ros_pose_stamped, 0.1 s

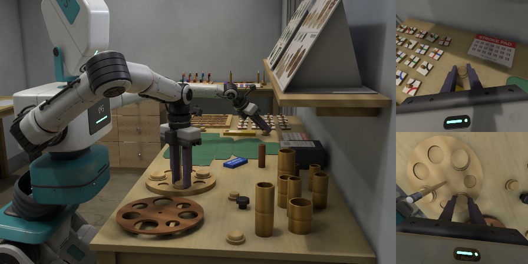R 406 -85 34, 0 0 -100, 76 -65 0, 37. L 692 634 30, 62 35 -70, 50 -87 0, 30. Base. Camera 579 -1248 458, -10 97 -23, 99 10 -2
right_pose: {position: {x: 0.4057, y: -0.0852, z: 0.0335}, orientation: {x: -0.907, y: -0.421, z: -0.003, w: 0.001}}
right_gripper: {position: 0.0375}
left_pose: {position: {x: 0.6921, y: 0.6336, z: 0.0300}, orientation: {x: -0.892, y: -0.239, z: -0.371, w: 0.099}}
left_gripper: {position: 0.0296}
base: {forward: 0.0000, left: 0.0000, turn_left: 0.000}

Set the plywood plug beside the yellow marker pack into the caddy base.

right_pose: {position: {x: 0.4057, y: -0.0851, z: 0.0225}, orientation: {x: -0.907, y: -0.421, z: 0.000, w: 0.001}}
right_gripper: {position: 0.0266}
left_pose: {position: {x: 0.6940, y: 0.6330, z: 0.0288}, orientation: {x: -0.892, y: -0.239, z: -0.371, w: 0.099}}
left_gripper: {position: 0.0184}
